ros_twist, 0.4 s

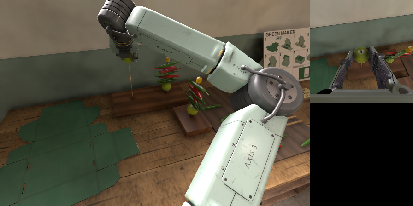R 785 199 1114, 69 18 -70, 25 -97 -1, 40. Base. Camera 240 12 1357, 75 11 -65, 15 -99 0

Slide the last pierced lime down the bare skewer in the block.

twist: {linear: {x: -0.001, y: 0.001, z: -0.042}, angular: {x: 0.00, y: 0.00, z: 0.00}}
gripper: {position: 0.034}
cmd_vel: {linear: {x: 0.000, y: 0.000}, angular: {z: 0.000}}
